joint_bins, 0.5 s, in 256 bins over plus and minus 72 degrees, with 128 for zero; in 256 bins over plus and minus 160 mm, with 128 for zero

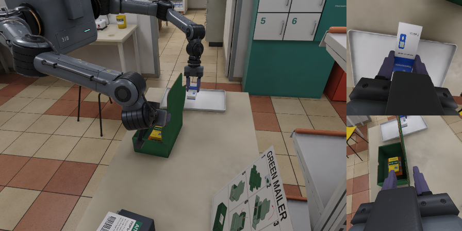R joints 89 31 -106 46 -64 65 16, 615 -200 244, -14 81 -57, 99 16 0, 40. L joints 75 45 -89 81 -67 1 48, 554 251 107, 7 -25 -97, -97 -24 -1, 43. Torso joints 488. Base. Camera 963 -779 722, -38 72 -58, 90 44 -3

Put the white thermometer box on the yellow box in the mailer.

128 128 128 128 128 128 128 109 124 121 132 159 124 112 157 105 128 128 128 128
